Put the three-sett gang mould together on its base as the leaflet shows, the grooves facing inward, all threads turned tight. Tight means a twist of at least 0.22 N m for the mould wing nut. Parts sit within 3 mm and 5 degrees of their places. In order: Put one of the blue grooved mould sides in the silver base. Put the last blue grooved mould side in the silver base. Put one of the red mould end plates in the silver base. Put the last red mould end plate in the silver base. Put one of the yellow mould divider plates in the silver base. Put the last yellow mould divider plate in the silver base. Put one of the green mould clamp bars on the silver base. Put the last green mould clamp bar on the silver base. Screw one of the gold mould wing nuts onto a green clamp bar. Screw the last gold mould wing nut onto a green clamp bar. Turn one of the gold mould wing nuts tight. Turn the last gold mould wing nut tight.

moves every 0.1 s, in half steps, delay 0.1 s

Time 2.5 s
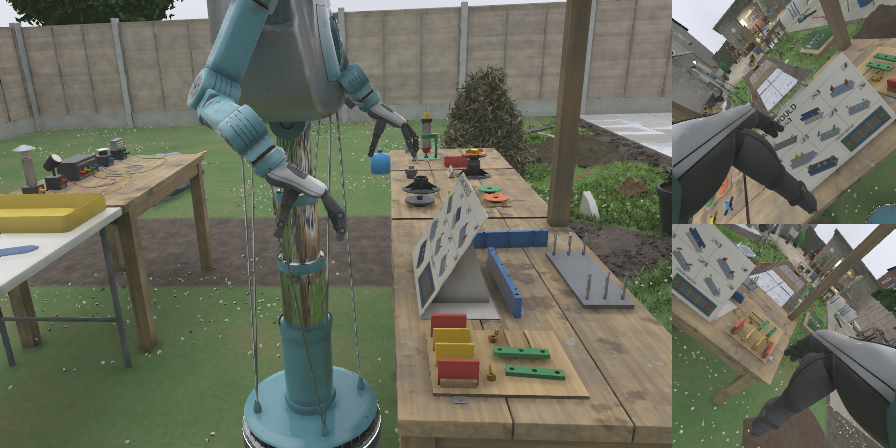C519 R486585489500600500599500487096t515488623i521606624m504606625e434527553 L538576617500600500401500514096t515512623i521394624m504394625e507534694

hold
L509496511500506500500t500494501i500506501m500506500
L521492528500518500500t500489501i500511501m500512500
L534488542500528500500t500488501i500512501m500512500
L540488550500534500500t500488500i500512500m500512500
L541486552500538500500t500488500i500511500m500512500
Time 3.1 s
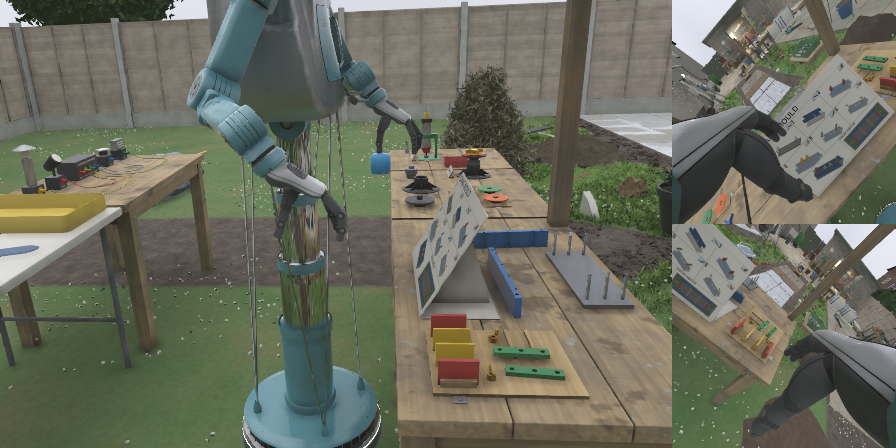C519 R486585489500600500599500487096t515488623i521606624m504606625e434527553 L543574624500600500404500528079t515500624i521407626m504406625e510532702

L538486549500540500500t500488500i500511500m500512500
L536488545500538500500t500488500i500511500m500512500e540454574
L536488545500538500500t500489500i500511500m500512500
L535488543500538500500t500490500i500511500m500512500
L534490542498538501500t500492500i500506500m500505500
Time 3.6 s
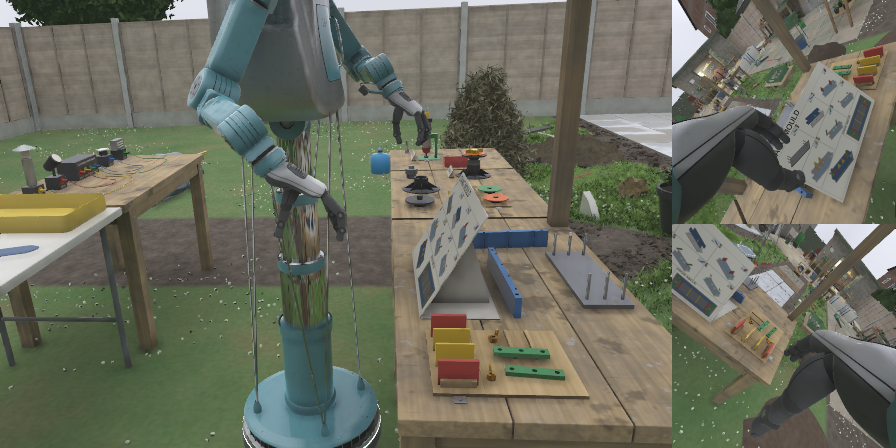C519 R486585489500600500599500487096t515488623i521606624m504606625e434527553 L552571636501600500420500560043t515483625i521425626m504425625e520522722

L532490541499540503500t500498500i500504500m500504500
L531490539501540502500t500497500
L531490539500538500500t500492498i500508498m500504499
L531490539500538500500t500498500i500501500m500501500
L531490539500540500500
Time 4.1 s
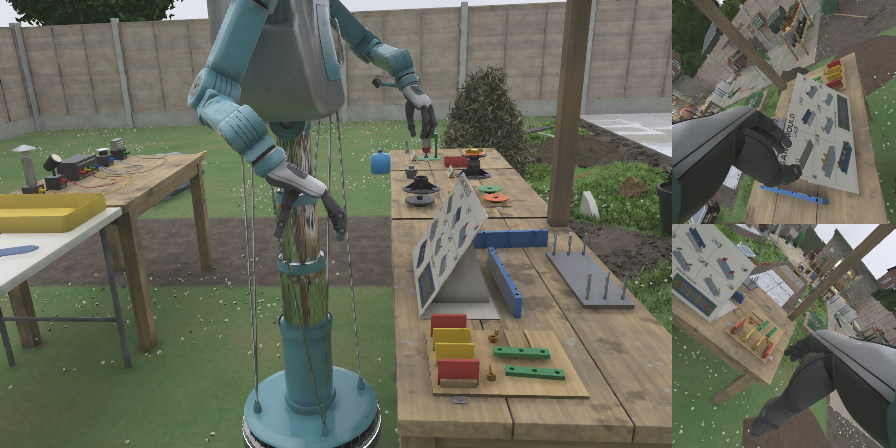C519 R486585489500600500599500487096t515488623i521606624m504606625e434527553 L561568647500600500446500584026t515474624i521434625m504432625e527508735

L530490537500540500500
L530490537501538502500m500499500
L530490537501538502500
L531490539500540500500
L531490539500540500500
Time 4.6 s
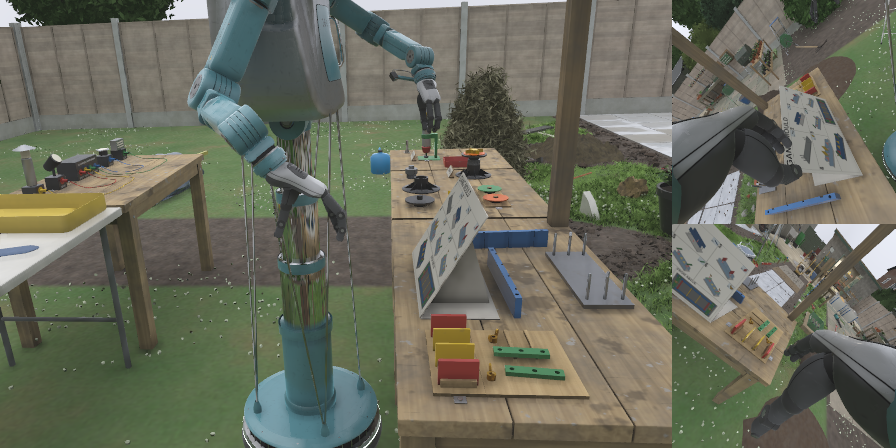C519 R486585489500600500599500487096t515488623i521606624m504606625e434527553 L569565657500600500478500598030t515476625i521431626m504431625e533494740

L528490538500540500500
L528488538500540500500
L531488539500540500500
L533488538501540502500
L533490540500540500500
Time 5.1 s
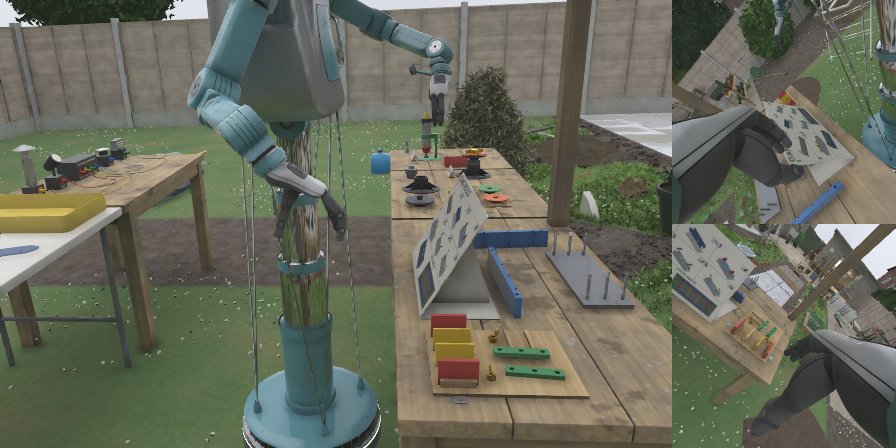C519 R486585489500600500599500487096t515488623i521606624m504606625e434527553 L577562667500600500514500599030t515476625i521431626m504431625e536491739

L534488542500540500500
L533488544500540500500
L536488545502540499500
L539488548502538499500
L542486549502538499500
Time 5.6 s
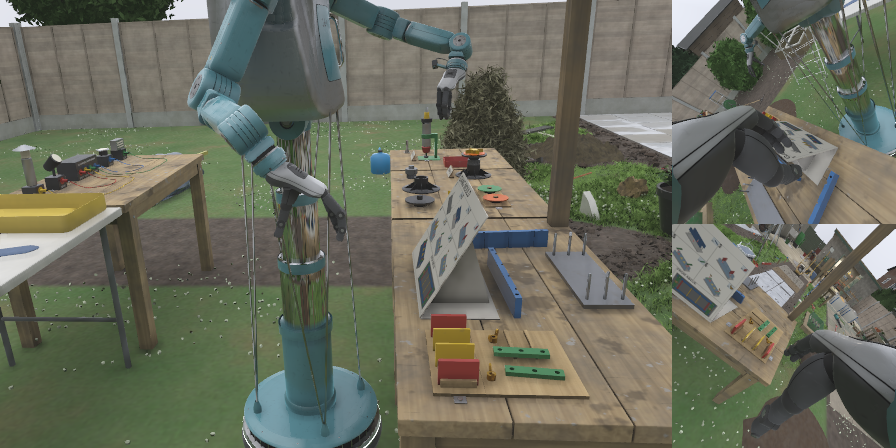C519 R486585489500600500599500487096t515488623i521606624m504606625e434527553 L586559679500600500548500588030t515476625i521431626m504431625e542490732

L537488547500532500500
L530490537502524499500
L520494524502516499500
hold
L502500504
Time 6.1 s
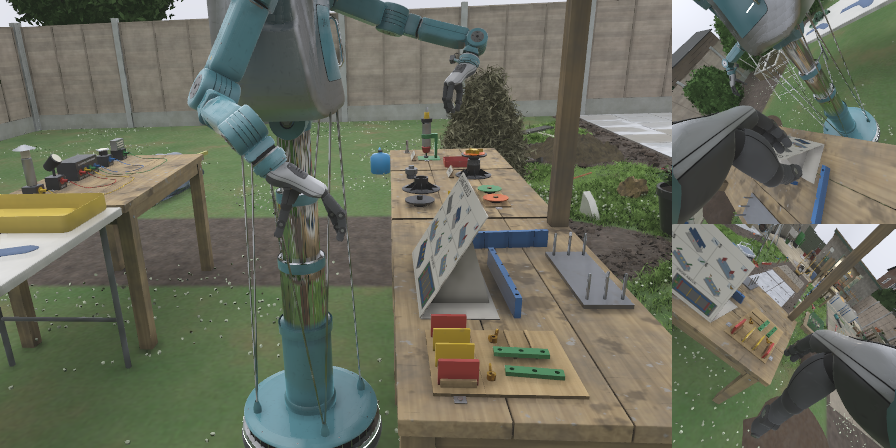C519 R486585489500600500599500487096t515488623i521606624m504606625e434527553 L593557688500600499567501574030t515476625i521431626m504431625e548488721

hold
hold
B500500499
B501501494
B502503485
B504505474
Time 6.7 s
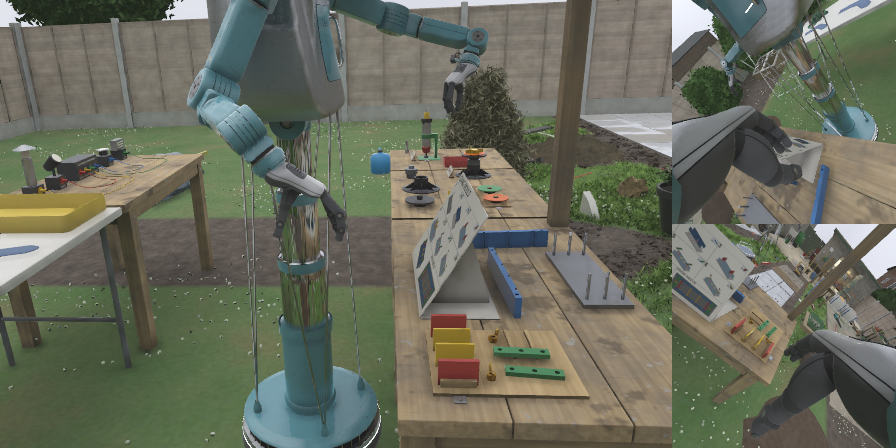C519 R485585489500600500599500486096t515488623i521606624m504606625e434527554 L594557688500600500567500574030t515476625i521431626m504431625e549488721

B505507464
B507508455
B508510447
B509511439
B510512433
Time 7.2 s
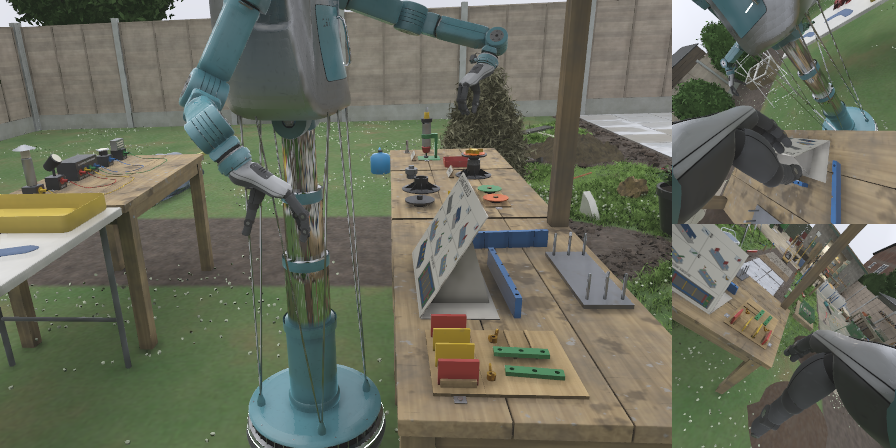C519 R467585492500600500596500471096t515488623i521606624m504606625e426527563 L604557672500600500577500563030t515476625i521431626m504431625e565488711

B511513428
B511514425
B512514422
B512514421
B512514422
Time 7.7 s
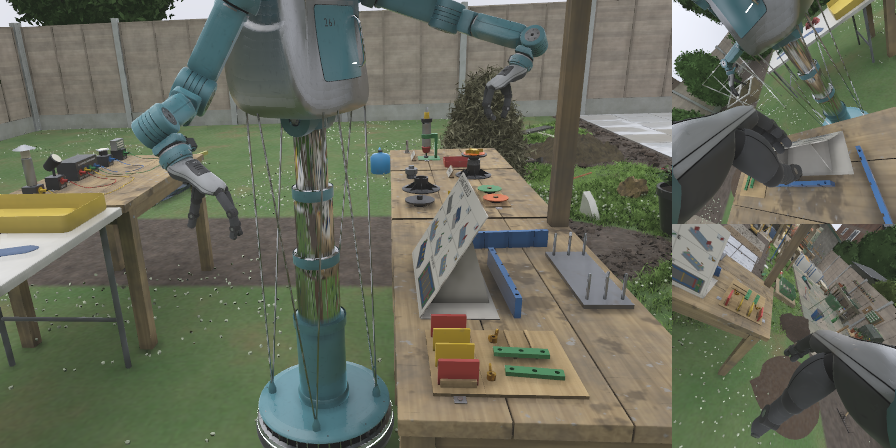C519 R435585504500600500584500446096t515488623i521606624m504606625e415527584 L616557640500600500592500539030t515476625i521431626m504431625e589488688

B512514424
B511513427
B510512431
B509511437
B509510444
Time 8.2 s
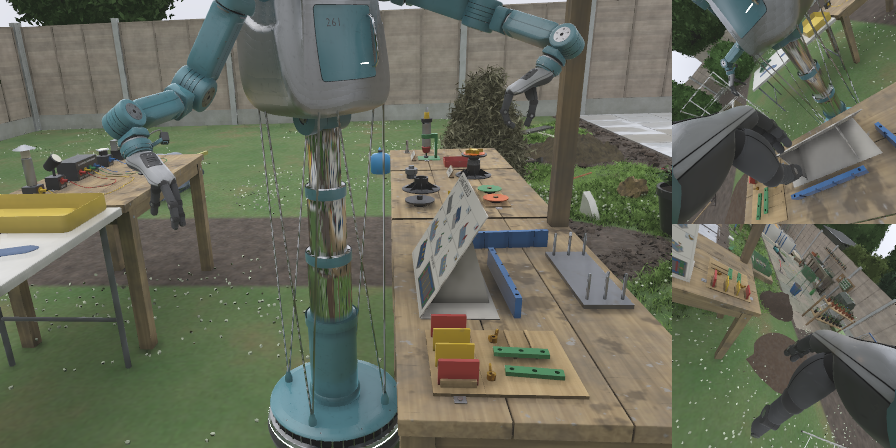C519 R406585525500600500565500424096t515488623i521606624m504606625e410527607 L619557603500600500599500512030t515476625i521431626m504431625e606488657

B507509452
B506508461
B504506471
B503504480
B501501490
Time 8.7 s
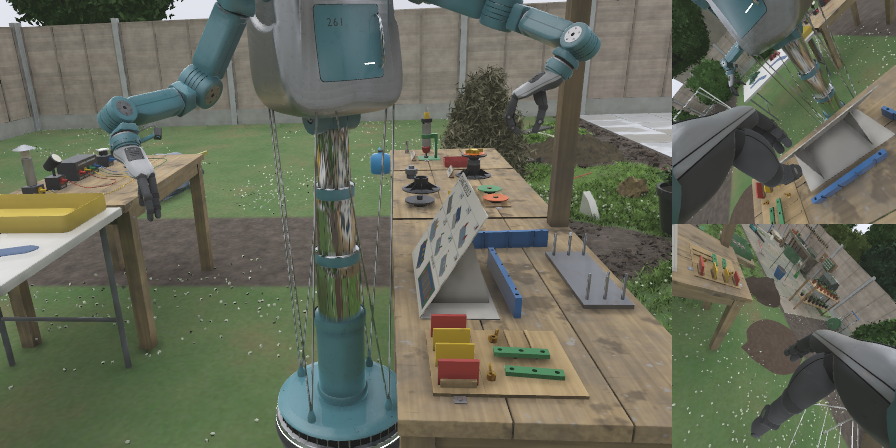C519 R393585541500600500551500414096t515488623i521606624m504606625e411527622 L616557582500600500600500494030t515476625i521431626m504431625e613488637

hold
hold
hold
hold
hold
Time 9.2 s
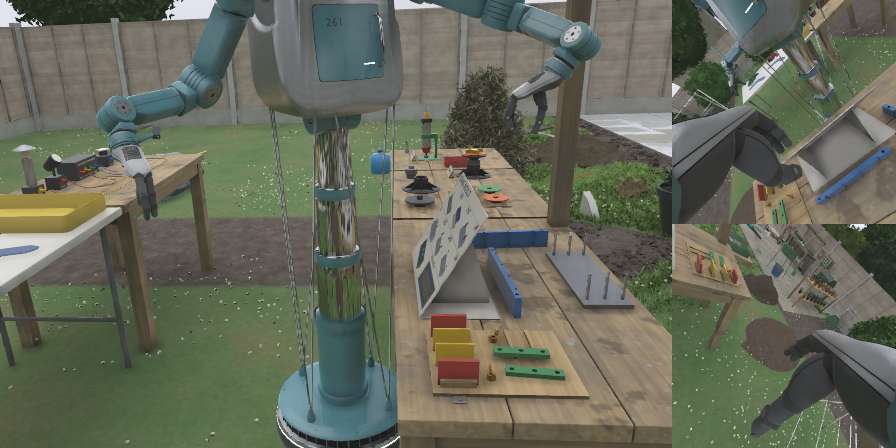C519 R391585543500600500550500413096t515488623i521606624m504606625e410527623 L615557580500600500600500493030t515476625i521431626m504431625e613488635

hold
hold
hold
R500506500 L500506500e498510501
R500514500e493508504 L500514500e498524501
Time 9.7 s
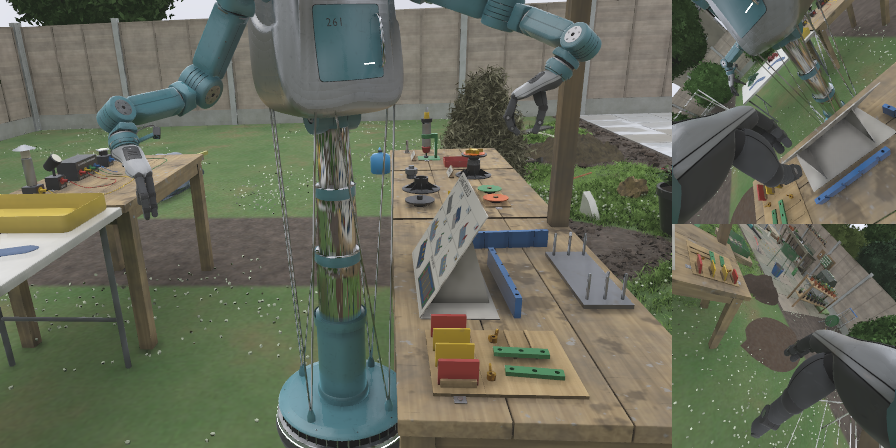C519 R391585543500600500550500413096t515488623i521606624m504606625e410527623 L615557580500600500600500493030t515476625i521431626m504431625e613488635

R500522500e488514505 L500522500e495536503
R500528500e488522505 L500530500e496542501
R502536500e491532504 L500536500e496548501
R500544500e493536504 L500544500e496554501
R500552500e494538501 L500552500e494556499
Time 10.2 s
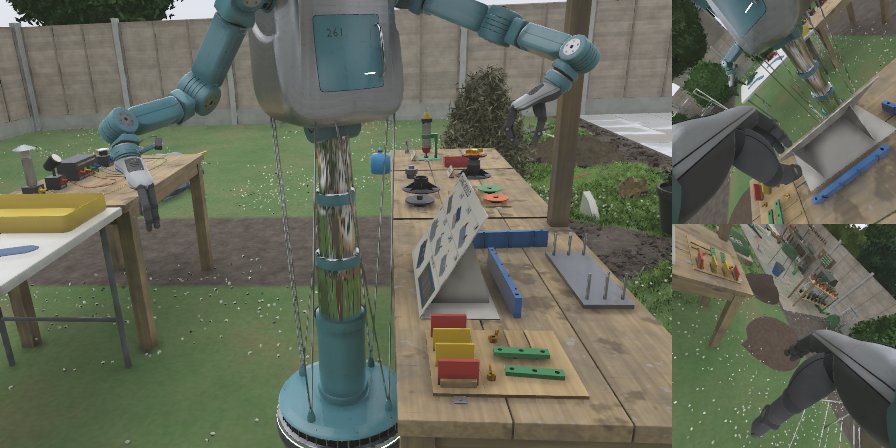C519 R391593543500600500550500413096t515488623i521606624m504606625e408532624 L615564580500600500600500493030t515476625i521431626m504431625e612497636

R500552500e494538499 L500552500e493554496
R500546500e496538501 L500546500e496550499
R500540500e495538503 L500540500e500548500
R500540500e496538501 L500540500e500548502
R500542500e496538501 L500542500e498548500
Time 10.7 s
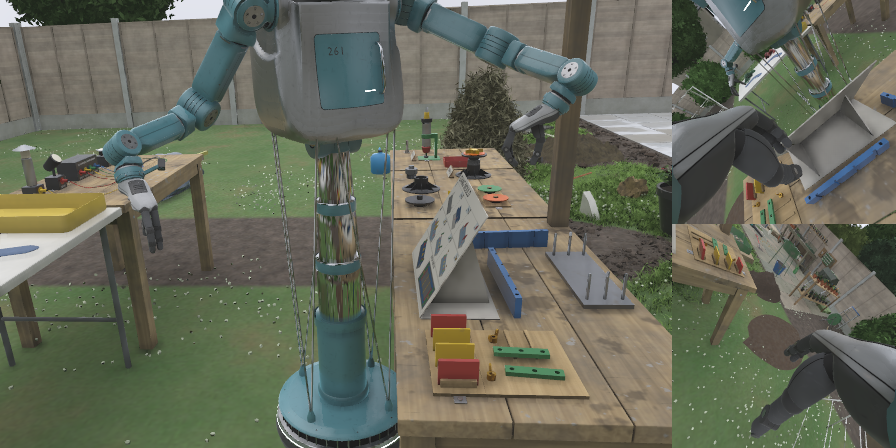C519 R391606543500600500550500413096t515488623i521606624m504606625e407542624 L615577580500600500600500493030t515476625i521431626m504431625e611511635

R500540500e496538501 L498542500e500546500
R500542500e498538501 L500542500e500546500
R500540500e498538501 L502540500e500546500
R500540500e498538501 L500540500e500546500
R500538500e496538501 L500540500e501546502
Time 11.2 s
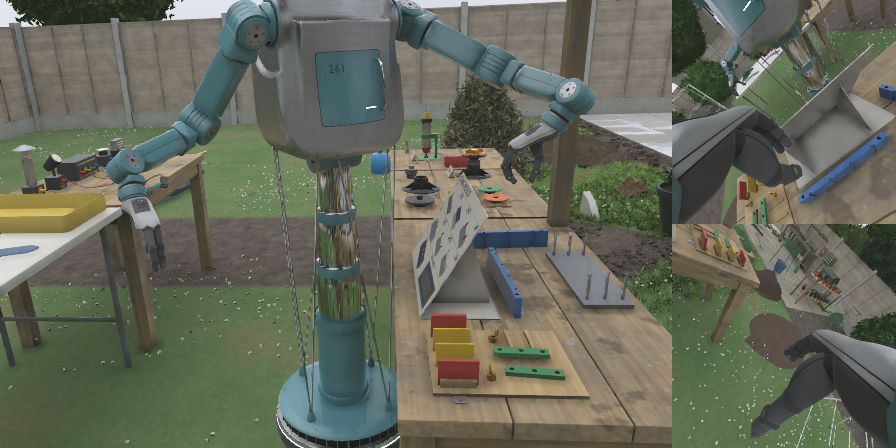C519 R391617543500600500550500413096t515488623i521606624m504606625e406552624 L615588580500600500600500493030t515476625i521431626m504431625e610524636

R500542500e498538501 L500544500e502548500
R500542500e498538500 L500542500e502548500
R500542500e498538500 L498540500e502546500
R500540500e498536500 L500540500e502546500
R500538500e498536501 L500540500e502546500
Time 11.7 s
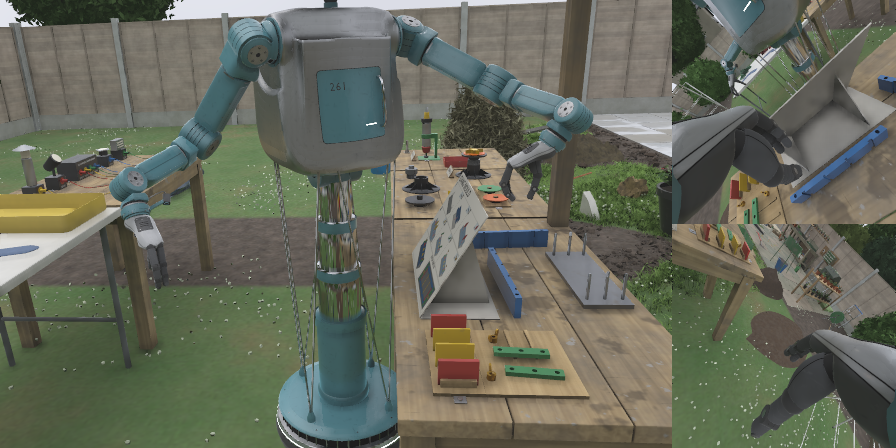C519 R391628543500600500550500413096t515488623i521606624m504606625e405562625 L615599580500600500600500493030t515476625i521431626m504431625e611536636

R500538500e498536501 L500538500e502546500
R500538500e498536500 L500538500e503546503
R500542500e498538500 L500542500e502546500
R500540500e498538500 L500540500e504546501
R500540500e498538500 L500540500e504548501
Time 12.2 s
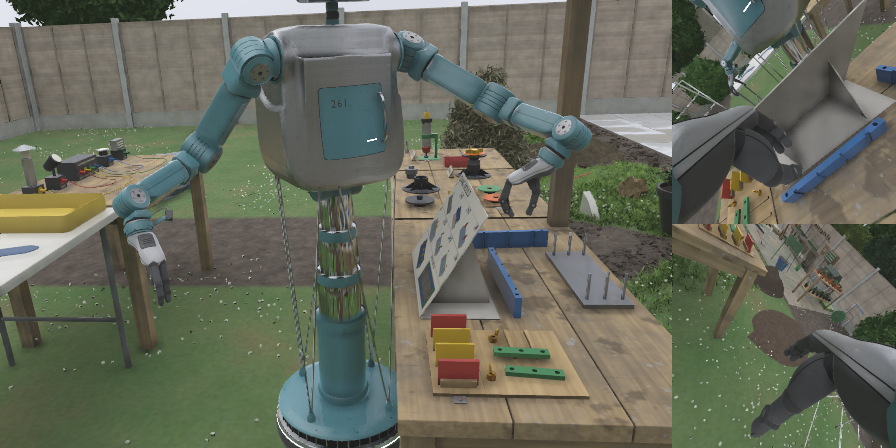C519 R391638543500600500550500413096t515488623i521606624m504606625e405572625 L615610580500600500600500493030t515476625i521431626m504431625e611548637

R500540500e498536500 L500540500e504548501
R500540500e498536500 L500540500e502548500
R500540500e498536500 L500540500e502548500
R500542500e498536500 L500542500e504548501
R500542500e498538500 L500542500e503548503
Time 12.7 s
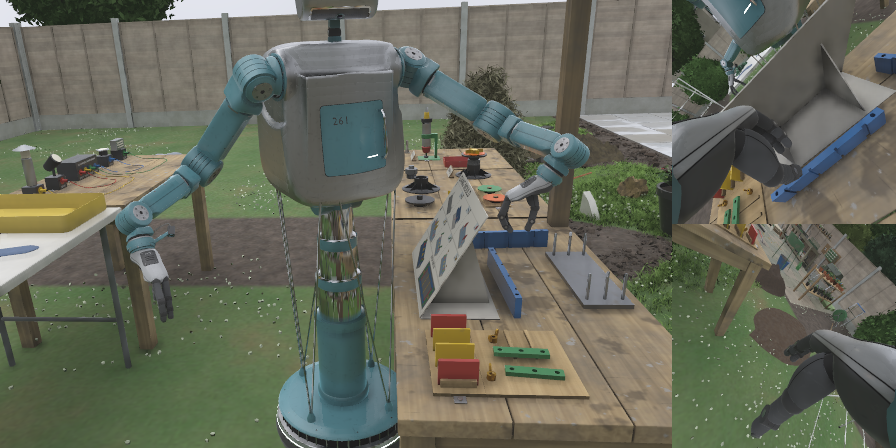C519 R391649543500600500550500413096t515488623i521606624m504606625e404581625 L615620580500600500600500493030t515476625i521431626m504431625e612561637

R500540500e500538500 L500540500e503550503
R500538500e498536500 L500540500e503550503
R500536500e498534501 L500536500e503550503
R500532500e496532501 L500530500e505548503
R500522500e498524501 L500522500e505538503
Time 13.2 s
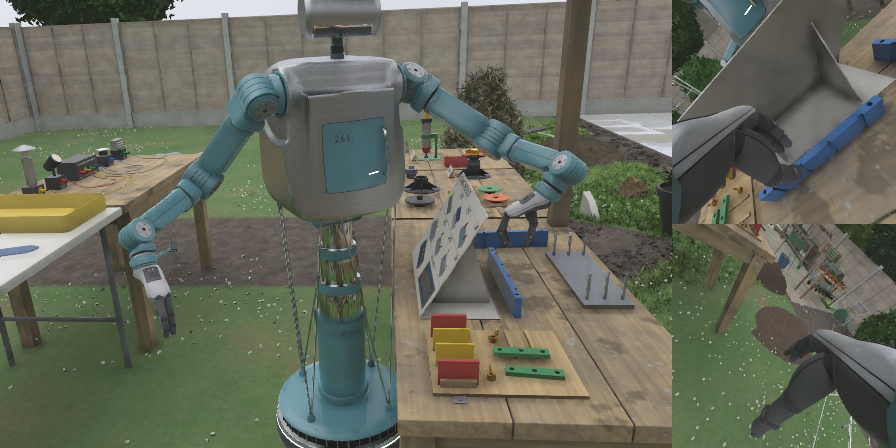C519 R391659543500600500550500413096t515488623i521606624m504606625e404591624 L615630580500600500600500493030t515476625i521431626m504431625e613574638

R500514500e498512501 L500514500e501524502
Le498510500
hold
hold
hold
L500500500 E503500
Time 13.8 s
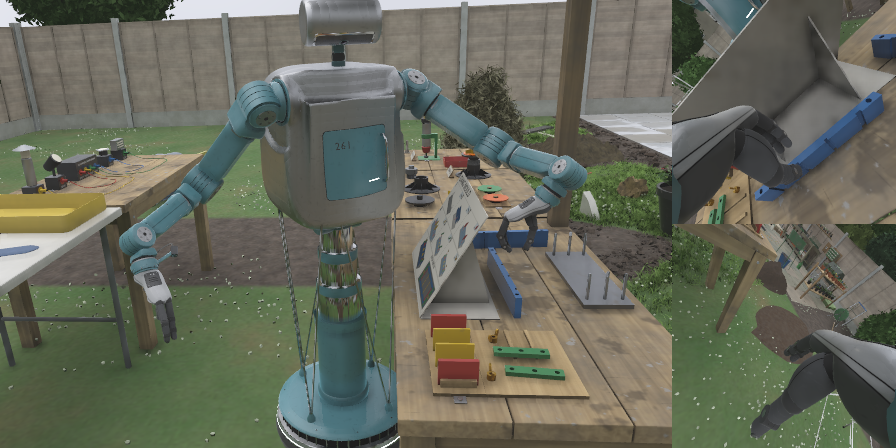C519 R391661543500600500550500413096t515488623i521606624m504606625e403594625 L615633580500600500600500493030t515476625i521431626m504431625e613580638

R500500500 E521500
E550500
E578500
E590500
E581500
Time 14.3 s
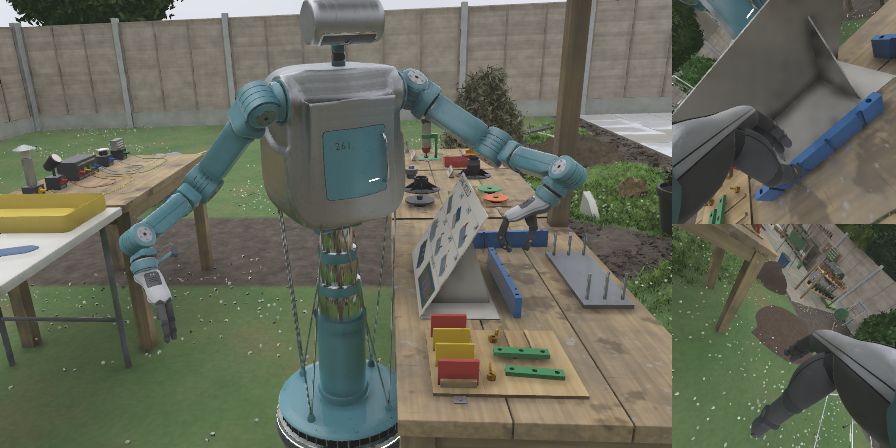C519 R391661543500600500550500413096t515488623i521606624m504606625e403594625 L615633580500600500600500493030t515476625i521431626m504431625e613579638

E553500
hold
hold
hold
hold
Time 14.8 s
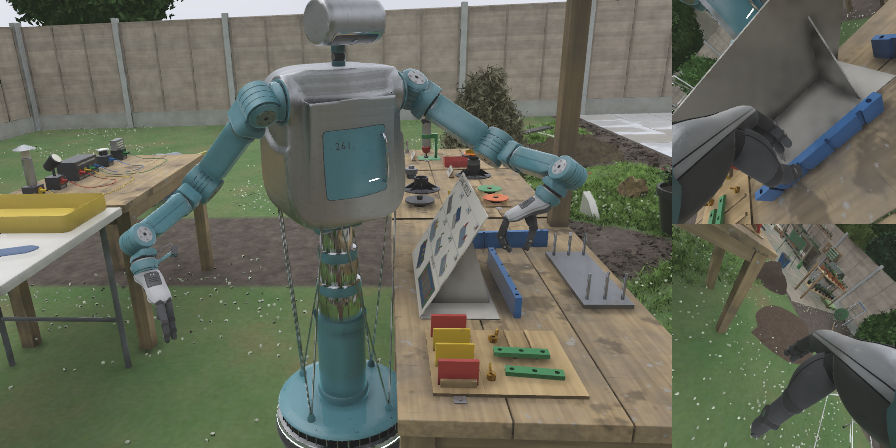C519 R391661543500600500550500413096t515488623i521606624m504606625e403594625 L615633580500600500600500493030t515476625i521431626m504431625e613579638

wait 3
Le509488502
Le517476504
Le522470505
Le520470504
Le519470502
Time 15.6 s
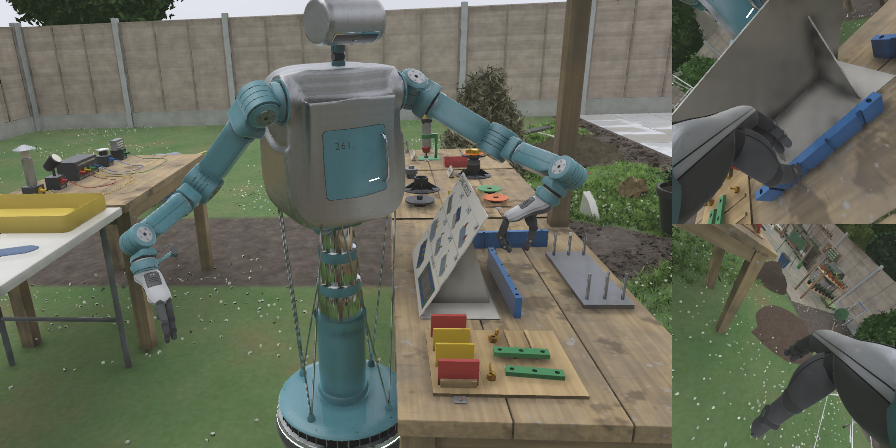C519 R391661543500600500550500413096t515488623i521606624m504606625e403594625 L615633580500600500600500493030t515476625i521431626m504431625e616576639

Le516470500
Le514470499
Le513470497
Le511472496
hold
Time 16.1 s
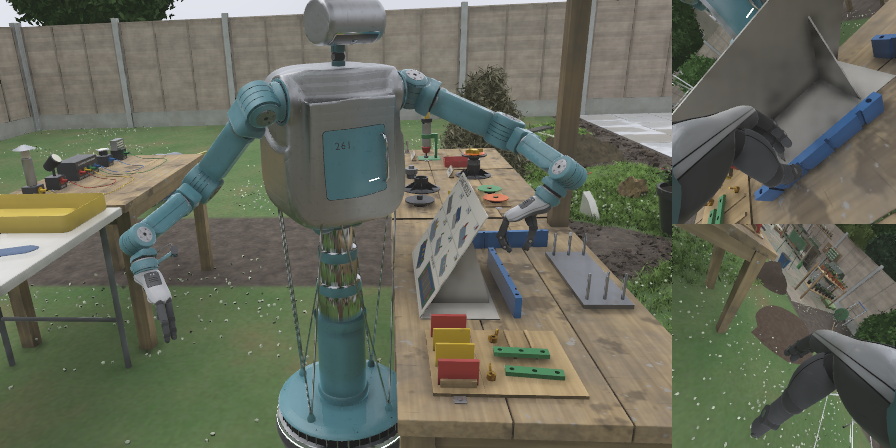C519 R391661543500600500550500413096t515488623i521606624m504606625e403594625 L615633580500600500600500493030t515476625i521431626m504431625e620568639

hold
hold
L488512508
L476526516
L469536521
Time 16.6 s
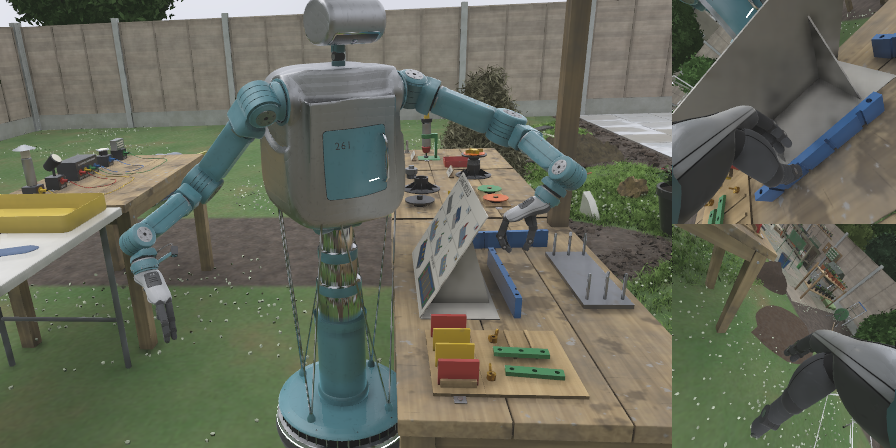C519 R391661543500600500550500413096t515488623i521606624m504606625e403594625 L614633580500600500600500493030t515476625i521431626m504431625e621566639

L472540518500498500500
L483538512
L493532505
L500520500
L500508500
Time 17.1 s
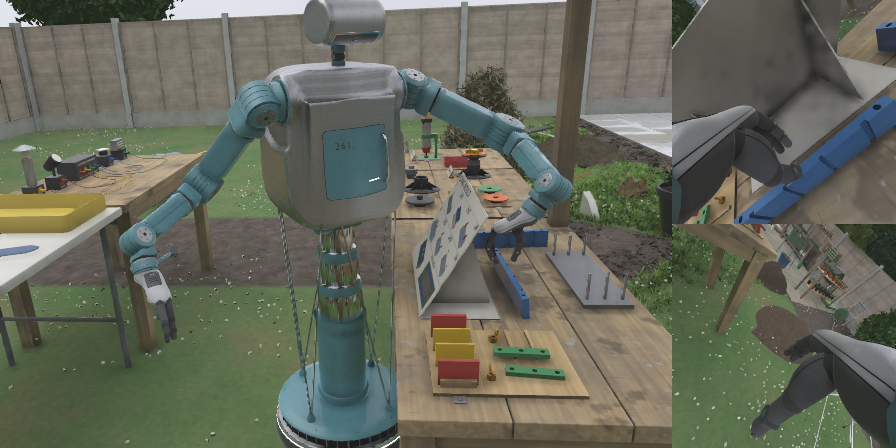C519 R391661543500600500550500413096t515488623i521606624m504606625e403594625 L608643584500600500600500494030t515476625i521431626m504431625e620571643

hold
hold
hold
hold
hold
